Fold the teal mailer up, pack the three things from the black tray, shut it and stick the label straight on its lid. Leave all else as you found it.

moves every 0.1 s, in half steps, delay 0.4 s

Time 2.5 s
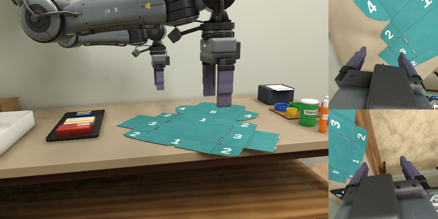C516 R526534387500600500510500400094e437487400 L494548507500600500510500400094e405493524

hold
R500494500 L500494500
R500480500e500482500 L500480500e500482500
R500464500e500464500 L500464500e500464500
R502454499e500456500 L502454499e500456500
R500452500e500458500 L500452500e500458500
R500454500e500458500 L500454500e500460500
R500464500e500460500 L500464500e500460500
R500478500e500464500 L500478500e500464500
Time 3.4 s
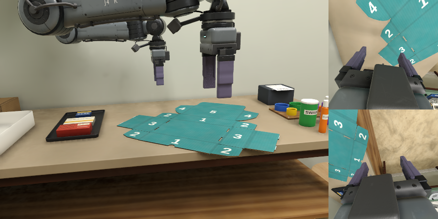C516 R526528387500600500510500400094e437483400 L494542507500600500510500400094e405489524

hold
hold
hold
hold
hold
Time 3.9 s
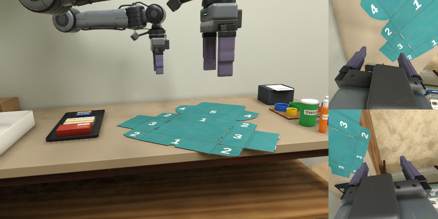C516 R526518387500600500510500400094e437472400 L494532507500600500510500400094e405478524

B501499502
B503494507
B506486516
B510478526
B514472535
B517465542
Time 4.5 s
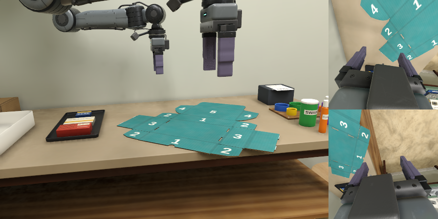C516 R527518388500600500510500401094e437471400 L493533508500600500510500401094e405478524

B520459549
B523454556
B526450563
B528447567
B530444570
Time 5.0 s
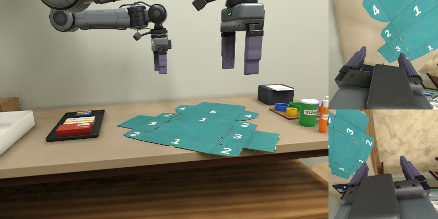C516 R539518391500600500519500402094e452471394 L496533507500600500519500402094e406478514

B531441573
B532440575
B533439576
B532440575
B531442573
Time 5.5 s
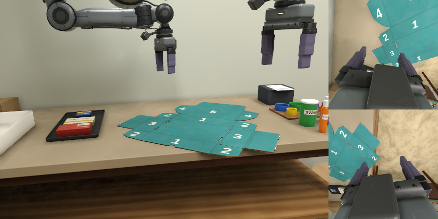C516 R574518406500600500544500410094e486471386 L501533507500600500544500410094e412478491

B530444571
B528447567
B526450561
B523455555
B520461549
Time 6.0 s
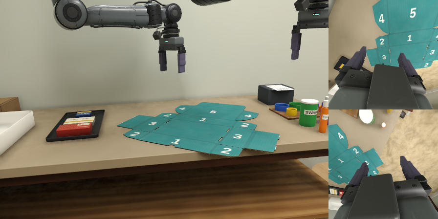C516 R607518433500600500568500427094e528471389 L508533508500600500568500427094e427478468

B516467542
B513473534
B510479525
B506486516
hold
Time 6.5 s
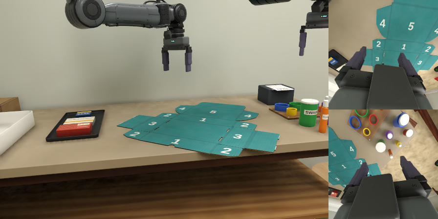C516 R626518460500600500583500444094e560471399 L513533511500600500583500444094e443478453

hold
hold
hold
hold
hold
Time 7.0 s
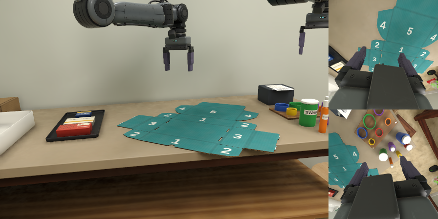C516 R632518471500600500588500452094e570471405 L514533512500600500588500452094e450478449

E501500
E514501
E540502
E567503
E581503
E573503
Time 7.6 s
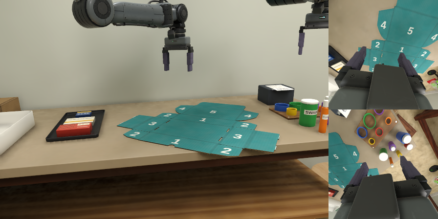C516 R631518471500600500587500451094e570471405 L514533512500600500587500451094e449478449

E547502
hold
hold
hold
hold
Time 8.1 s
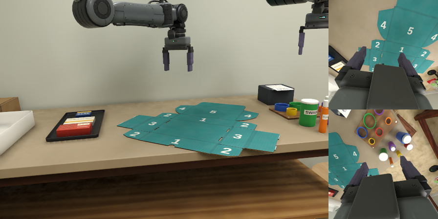C516 R631518471500600500587500452094e570471405 L514533512500600500587500451094e449478449

hold
hold
R456524495 L492516461500520500460
R409546489 L481532421500540500460
R386560481 L471540402500546500460
R395554487 L477536410500548500500
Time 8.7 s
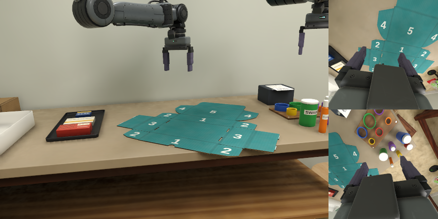C516 R631518471500600500587500452094e570471405 L514533512500600500587500451094e449478449

R397548491 L483534411500548500500
R395550487500502500500 L479536409500546500460
R392552487 L478538407498546501460
R393550488 L480538410498546501460
R396548489 L480536410499546498460
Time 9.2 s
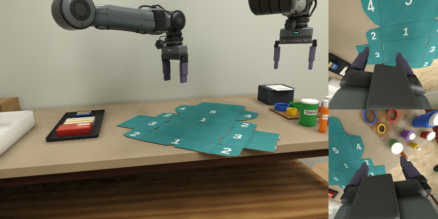C516 R607531468500600500587500451094e557477394 L509541491500600500563500422072e438479438

R395550487 L479536409499546498460
R395552487 L479536409500546500464
R396550486 L481536412500546500500
R395548487501502502500 L481536412500546500500
R395550487 L481538408498546501500
